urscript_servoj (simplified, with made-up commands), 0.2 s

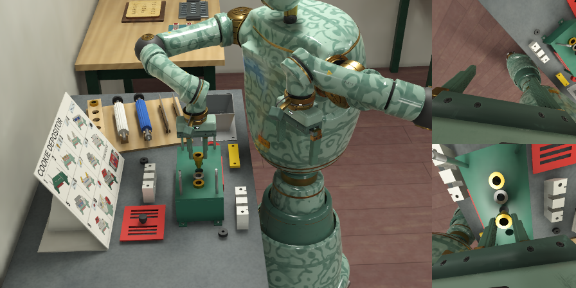R joints 94 15 -92 108 -128 107 0, 387 -6 144, -1 0 -100, 86 -51 -1, 30. L joints 170 76 -134 130 164 -127 95, 312 339 331, -1 0 -100, 0 -100 0, 110. Torso joints 325. Base. Camera 1082 1223 1125, -44 -71 -56, -84 54 -2
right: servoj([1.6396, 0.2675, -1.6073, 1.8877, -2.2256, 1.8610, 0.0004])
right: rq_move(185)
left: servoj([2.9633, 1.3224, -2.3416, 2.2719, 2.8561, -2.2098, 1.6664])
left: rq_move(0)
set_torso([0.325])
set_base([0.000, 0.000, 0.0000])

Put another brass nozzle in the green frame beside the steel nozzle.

right: servoj([1.6338, 0.2680, -1.6091, 1.8872, -2.2279, 1.8543, 0.0006])
right: rq_move(209)
left: servoj([2.9636, 1.3233, -2.3417, 2.2720, 2.8562, -2.2100, 1.6664])
set_base([0.000, 0.000, 0.0002])
